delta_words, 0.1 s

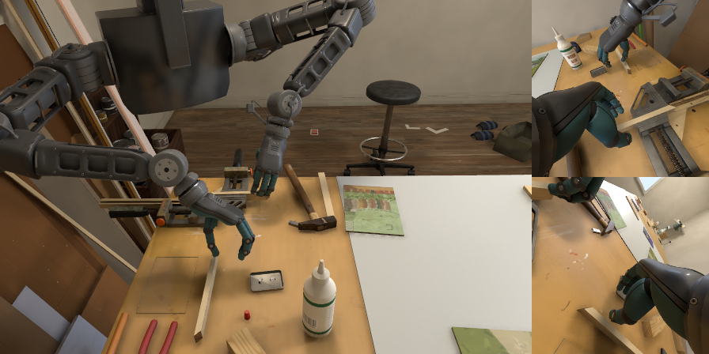R -102 566 546, 1 94 -34, 100 -1 2, 41, tips 15 19 124, 21 75 125, 4 75 125, -12 76 122. L -47 551 778, -34 93 14, 1 -15 99, 42, tips 15 -18 124, 21 -75 125, 4 -75 125, -12 -76 122. Camera 1520, -2 56 82, 100 4 0

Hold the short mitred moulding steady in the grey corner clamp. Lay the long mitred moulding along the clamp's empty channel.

R left 5 near 11 open 1t500500500i500500500m500500500r500500500 L right 0 close 1t500500500i500500500m500500500r500500500
